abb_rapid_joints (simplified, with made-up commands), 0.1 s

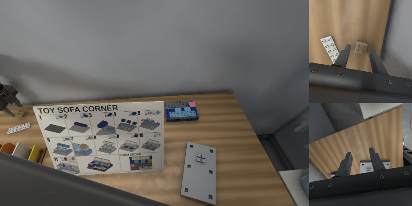R joints 127 53 -124 127 -74 15 57, 420 -359 242, 0 0 -100, -97 -22 0, 42. L joints 91 76 -124 55 -61 12 -6, 356 789 50, -2 12 -99, 99 16 0, 48. Torso joints 717. Base. Head 15 52. Camera 123 20 646, 59 16 -79, 26 -97 0
T_ROB_R: MoveAbsJ [127.0,52.9,-124.3,127.0,-74.2,15.0,56.7], v10, fine, tool0;
T_ROB_R: g_MoveTo 42.0;
T_ROB_L: MoveAbsJ [90.6,75.7,-124.4,54.8,-60.6,12.0,-6.5], v10, fine, tool0;
T_ROB_L: g_MoveTo 47.5;
Set_torso [717.1];
Set_base [0.0,0.0,0.0];
Set_head [15.0,52.0];

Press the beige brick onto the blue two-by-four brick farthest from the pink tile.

T_ROB_L: MoveAbsJ [90.6,75.8,-124.3,55.1,-60.6,11.8,-6.3], v20, fine, tool0;
Set_base [0.2,0.0,0.0];
